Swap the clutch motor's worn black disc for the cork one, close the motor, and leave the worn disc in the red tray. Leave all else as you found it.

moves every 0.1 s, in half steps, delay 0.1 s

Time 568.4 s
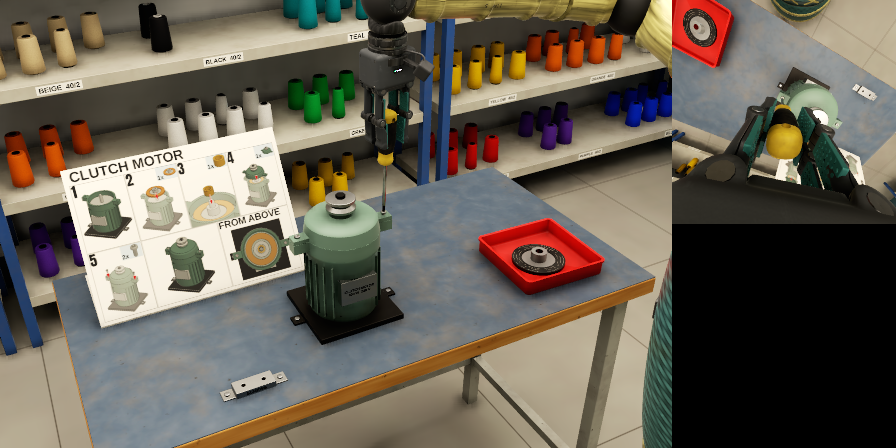C531 R518635545499600500408500460031e630592583

R493504501500606500500e500482496
R492504503500606500500
R494504504500606500500e500484496
R494504504500608500500
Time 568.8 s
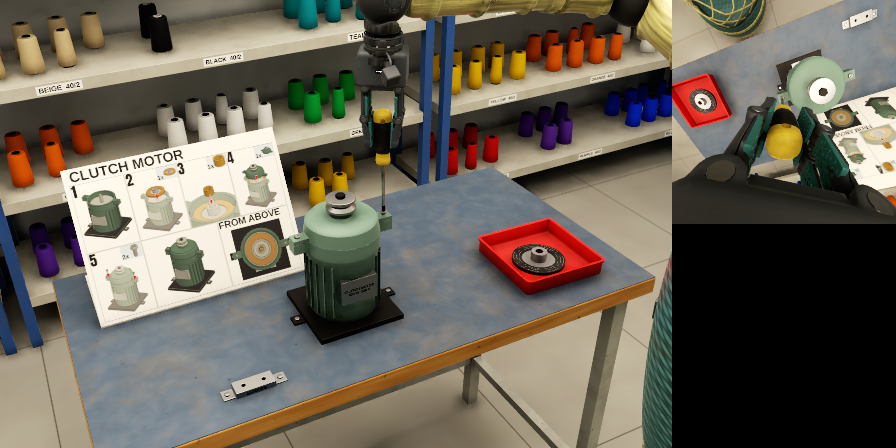C531 R516635546499600500407499537031e630588582

R495504506500608500500e500484496
R497504507500606500500e502484496
R499504508500606500500e502480495
R499504506502606501500e504482495
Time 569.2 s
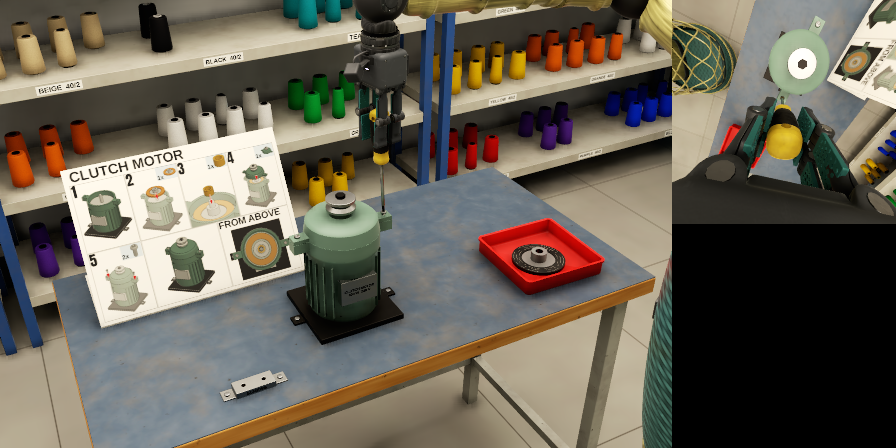C531 R515635548499600500472500596031e630584581

R502504505502606501500
R503504508500608500500
R504504506500608500500
R505504504501606498500e505478494
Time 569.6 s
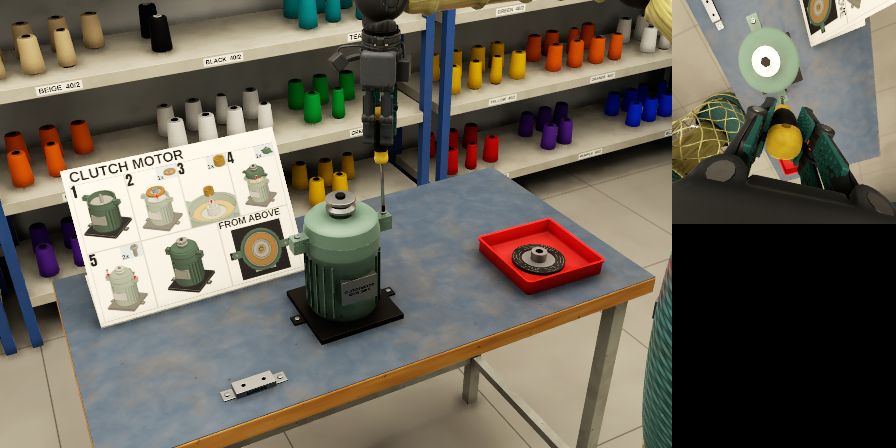C531 R516635549499600500541501591031e632579580

R505504502501606498500
R508504501500604500500
R509504500500602500500e508478493
R507504499501602498500e505480494
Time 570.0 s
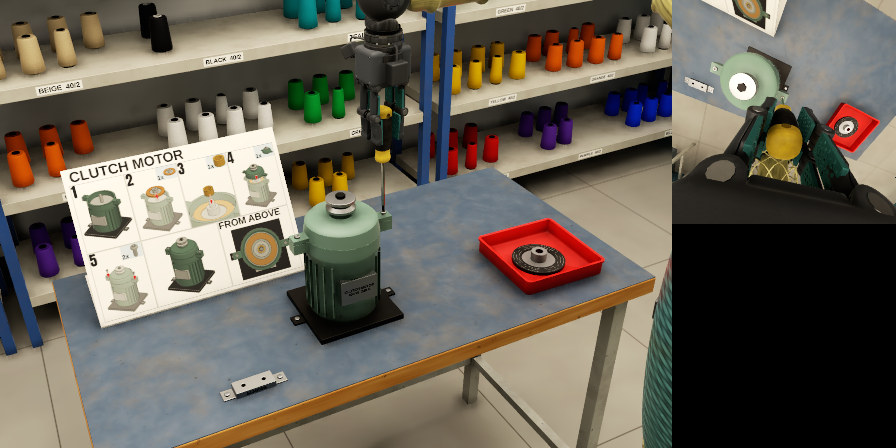C531 R517635549498600500593501535031e634574578

R505504498501602498500
R506504496501602498500
R507504494500602500500
R505504494500586500500e502480490
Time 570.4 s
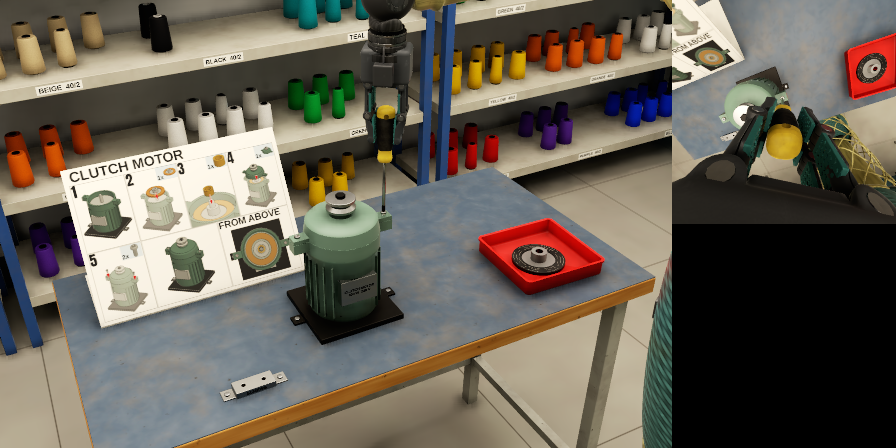C531 R519635549499600501592501461031e635568576

R502504496498546499500
R501504498499514497500
hold
hold
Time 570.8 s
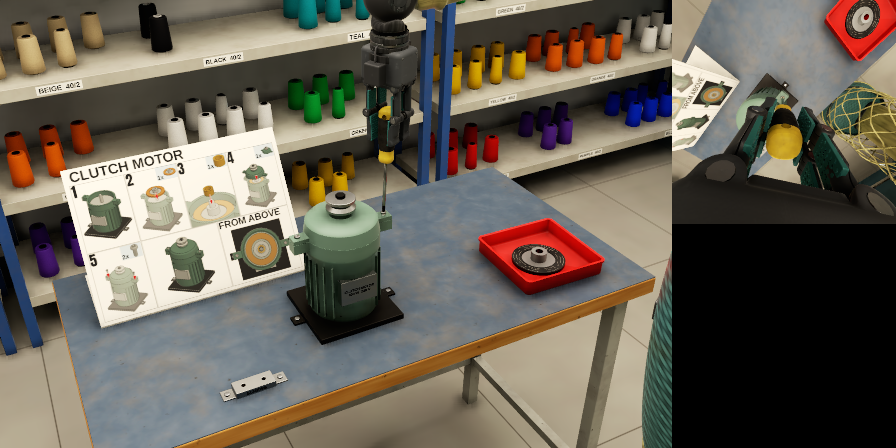C531 R519635548499600501575501434031e635566575

R501492498
R500482500498492499500
R497484501500456500500
R497492503500418500500
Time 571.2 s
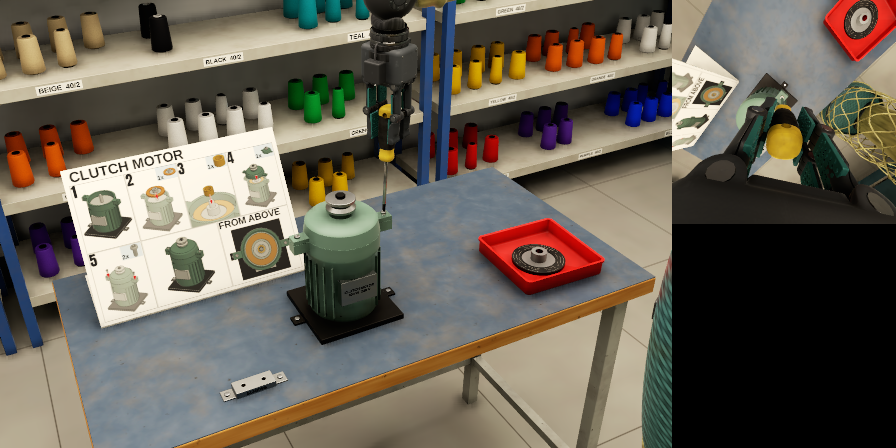C531 R519633549499600500579501439031e636567575

R494498504501402498500
R492500503501398498500e492532514
R491500500500398500500
R493500501500398500500
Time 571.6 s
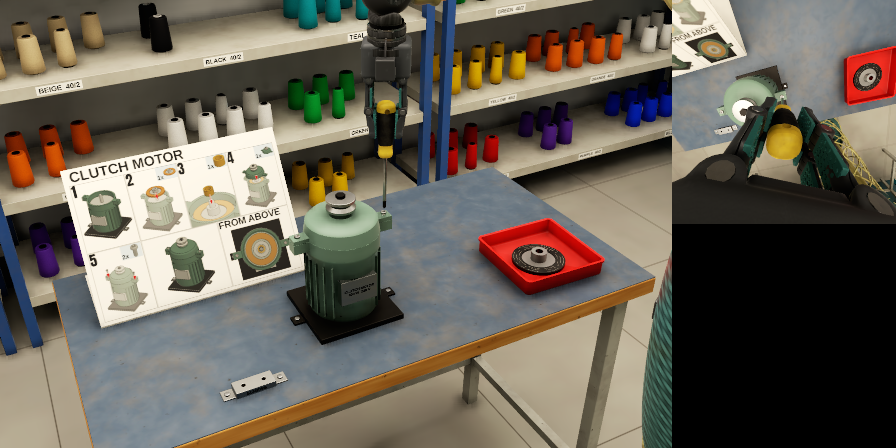C531 R518633549500600500600500508031e634573578

R492500499500398500500
R493498497502396501500e490526507
R494500495502394501500e488530508
R494500493501394498500e490526507
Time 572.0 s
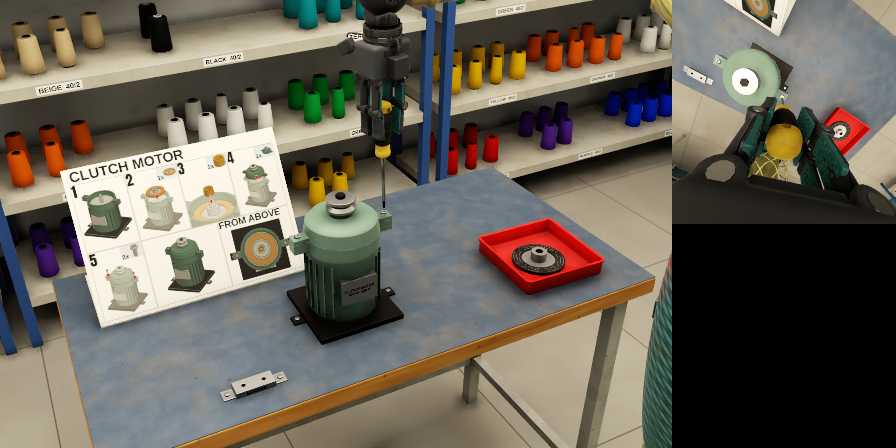C531 R516633549499600501565500576031e632578579

R494498493501394498500e489524506
R495500491500394500500
R498500490500394500500
R501500492501394498500
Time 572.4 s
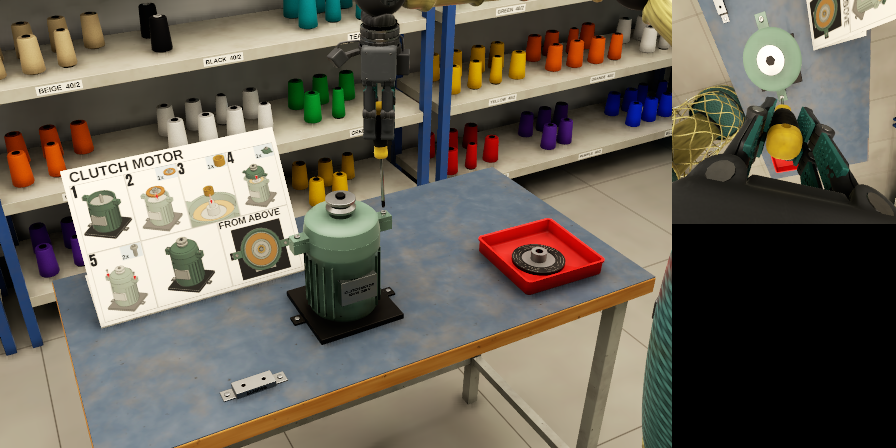C531 R515633548499600501491499600031e630583580

R501498492501394498500
R501498492500394500500e495526506
R503500493500392500500
R507500494501392498500
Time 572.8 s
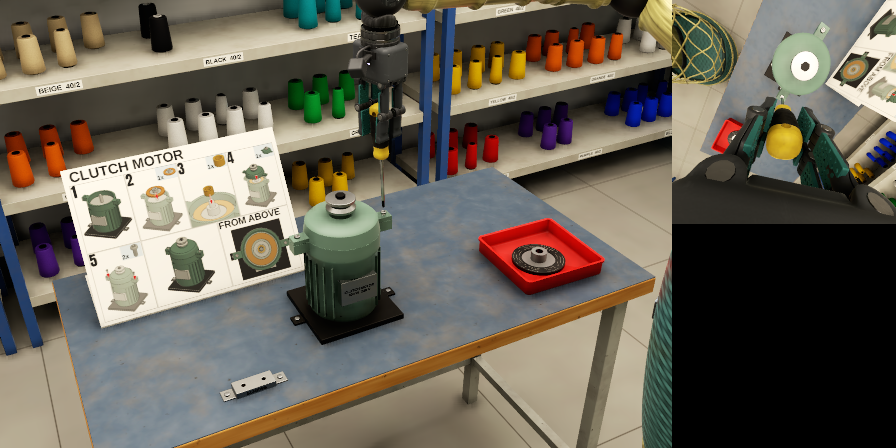C531 R516633546499600501416499555031e630587582

R507498494501394498500
R507498494501394498500e504520506
R508500497501396498500e499526506
R506500501500398500500
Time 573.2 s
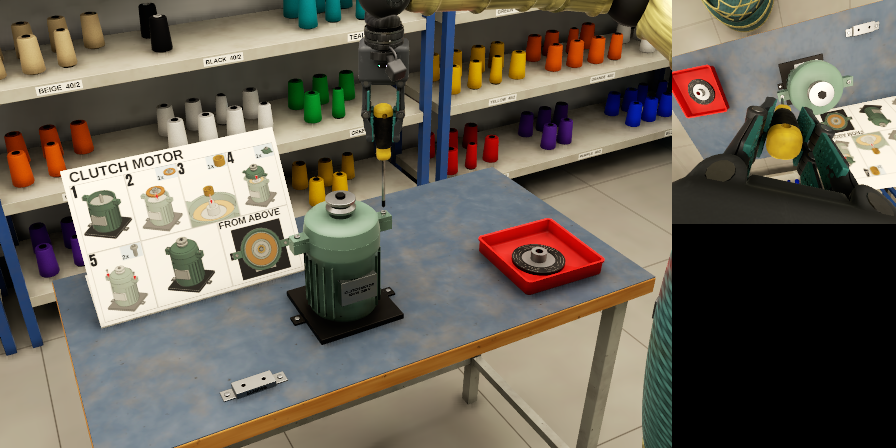C531 R517633545499600501402500479031e630591583

R505500502500398500500
R506498501501398498500
R506502501501414498500
R502506501500452500500e503514503
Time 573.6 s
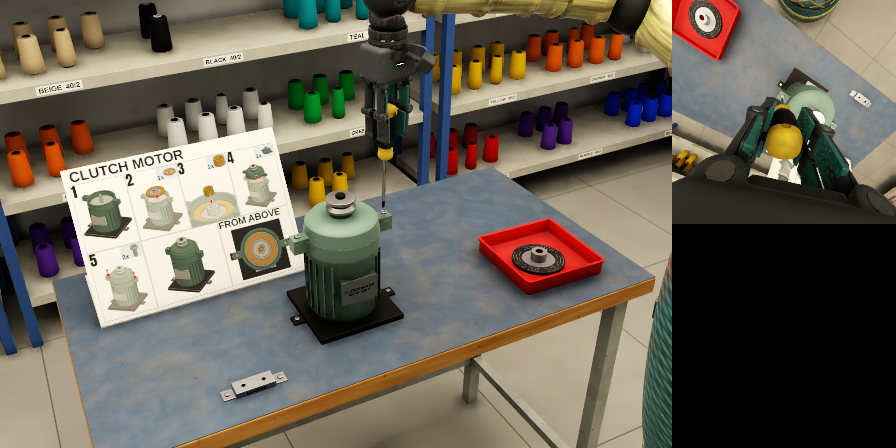C531 R519633546500600501441500420031e631594584

R500510500
R500512500
R499512497500516500500
R497506497500556500500
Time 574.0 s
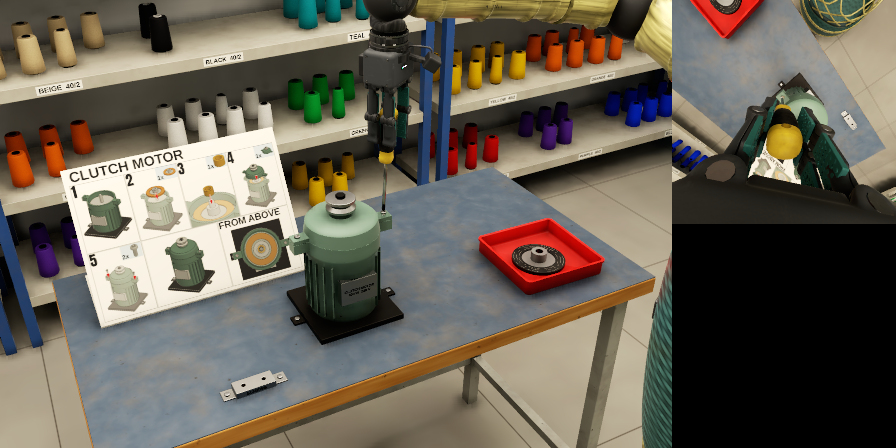C531 R519635546499600500445500417031e631596584

R494504495500588500500e493492497
R493504497500600500500
R492504499500602500500
R493504501499604502500
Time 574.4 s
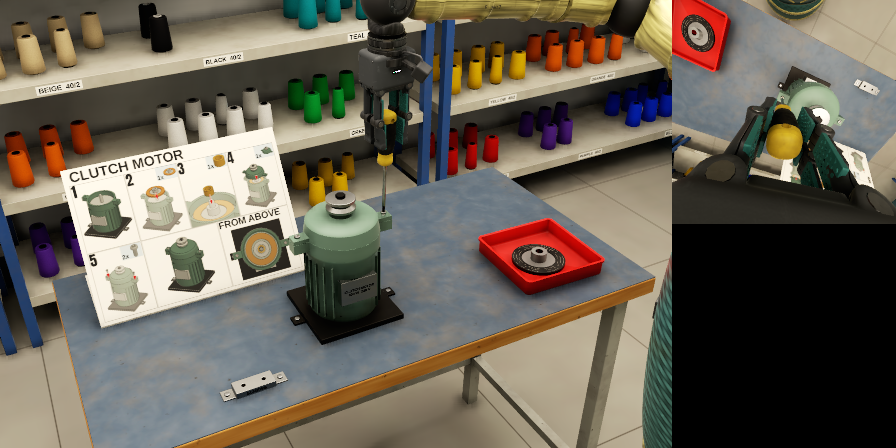C531 R518635545499600501406500466031e630593583

R493504501499602502500e497488497
R492504503500602500500
R491504505500606500500
R493504506500608500500e500484496
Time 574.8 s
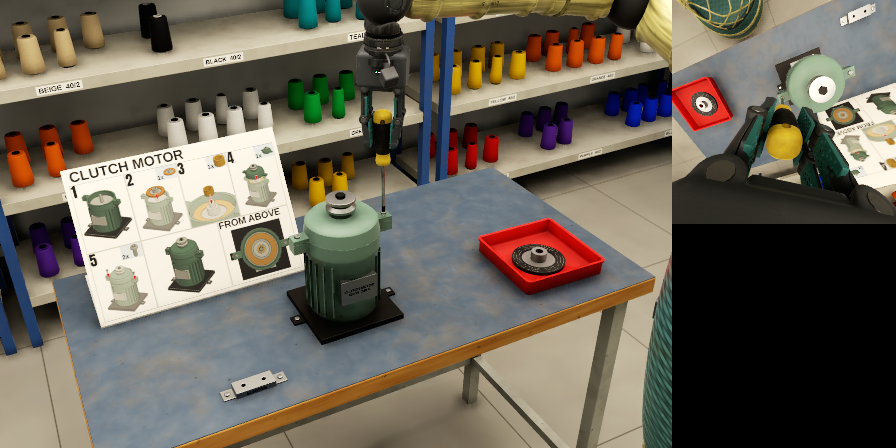C531 R516635546500600500413500550031e629589582

R498504505499606502500e502488496
R497504507499606502500
R499504508500608500500
R499504506500608500500e502484496
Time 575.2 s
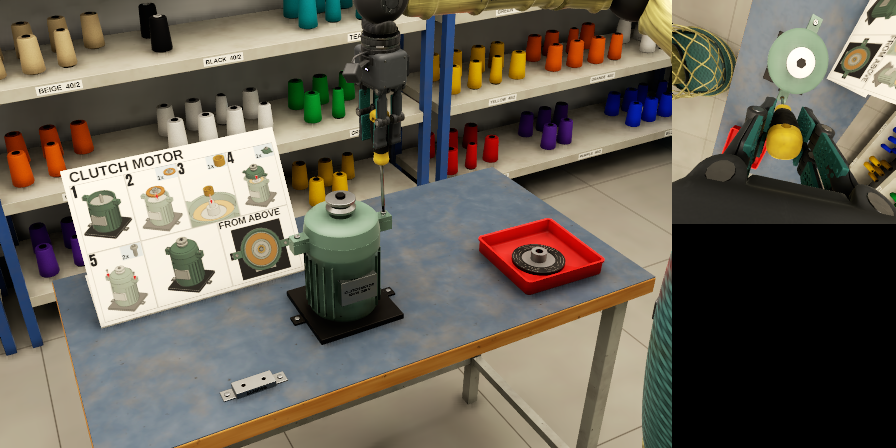C531 R515635548499600500476500597031e630585581

R502504505502608501500
R504504506500606500500
R504504506500606500500
R505504504500608500500e507480494
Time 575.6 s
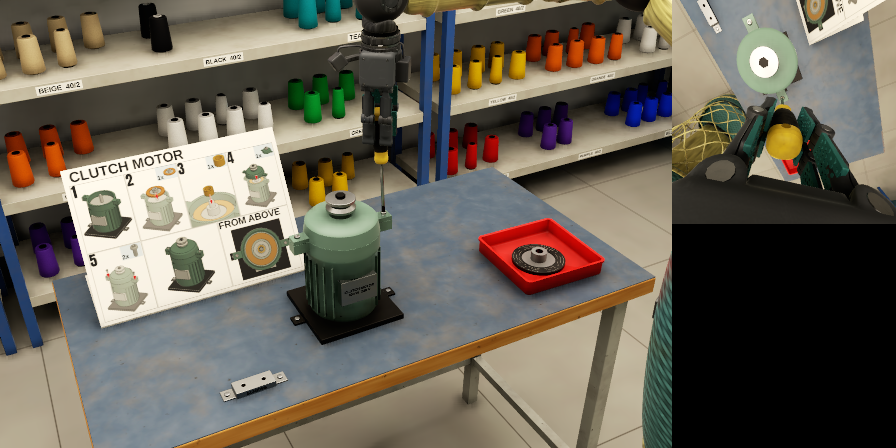C531 R516635549499600500553501585031e632580580

R506504501500606500500
R506504501500604500500
R507504499500602500500e507480494
R507504499500602500500
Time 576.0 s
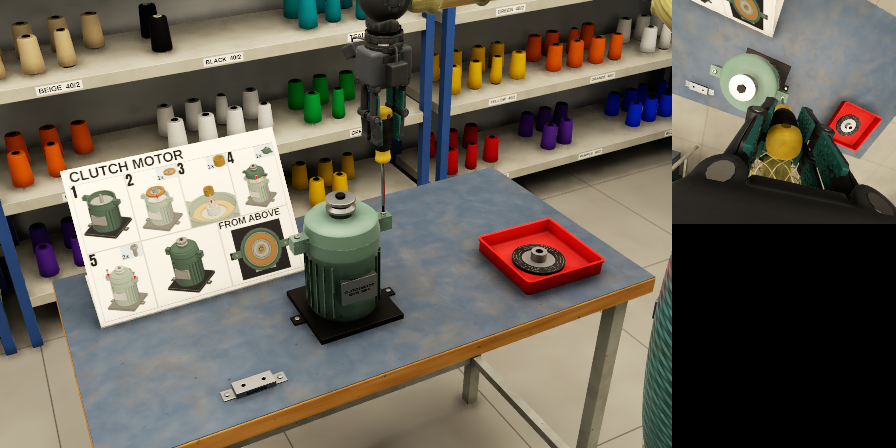C531 R517635549499600500595501532031e634575579

R508504497500602500500
R507504494498602499500e504476491
R505504494499602497500e500476489
R504504495499580497500e500480491
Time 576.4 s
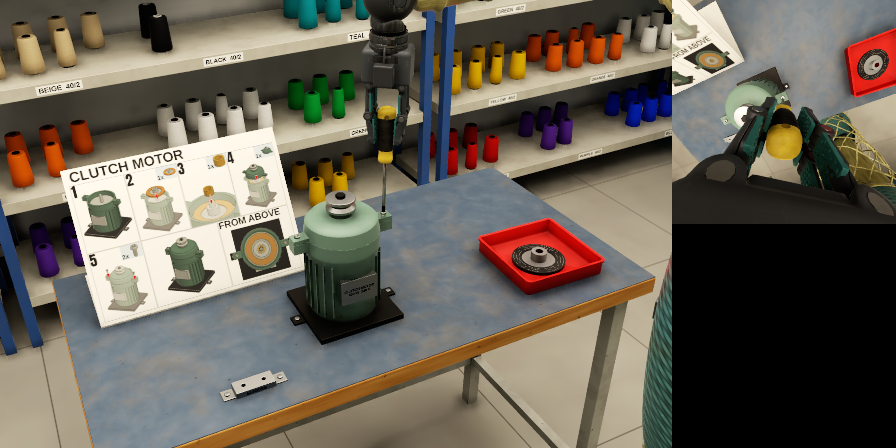C531 R519635549498600501590502457031e635570577

R502504496499538497500
hold
hold
R501492498
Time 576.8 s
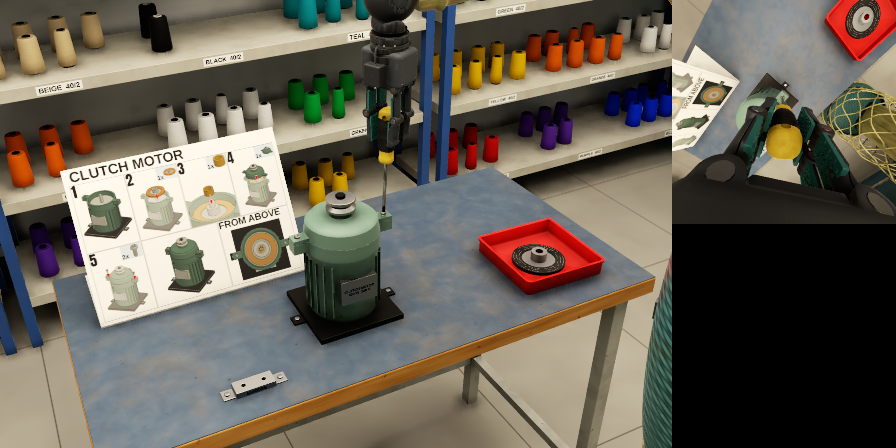C531 R519635548499600501576501435031e635569576

R501484498500492500500
R497484501500458500500
R497492503501420498500
R494498504501402498500e492530512
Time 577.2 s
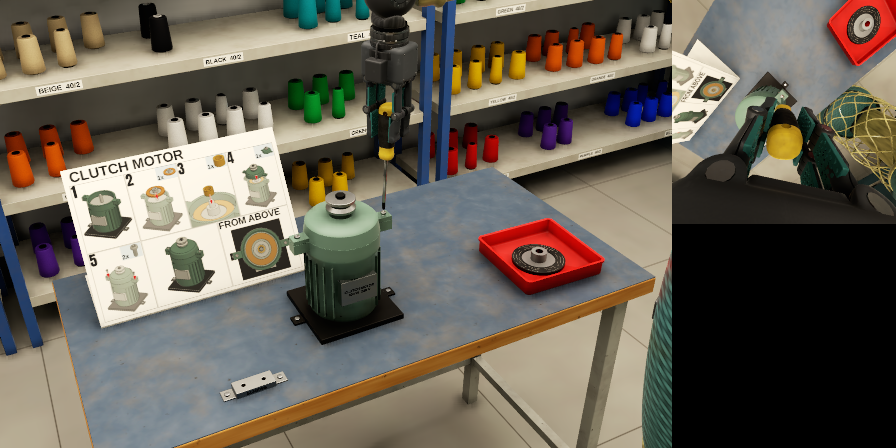C531 R519633548499600500588501453031e635569576

R492500503500398500500
R493500501500398500500
R491498500500398500500
R492498499501398498500e490524507
